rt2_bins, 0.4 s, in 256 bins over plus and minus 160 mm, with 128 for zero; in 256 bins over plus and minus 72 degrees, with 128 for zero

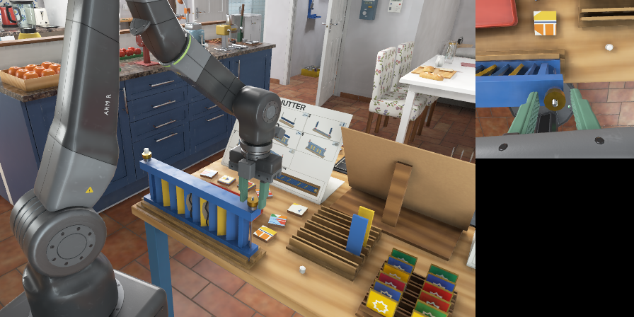R 399 -214 977, -1 0 -100, -18 -98 0, 40. Base. Camera -245 -451 1429, 82 35 -45, 41 -91 3

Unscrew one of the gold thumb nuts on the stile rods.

0 128 128 128 128 128 134 255 128 128 128
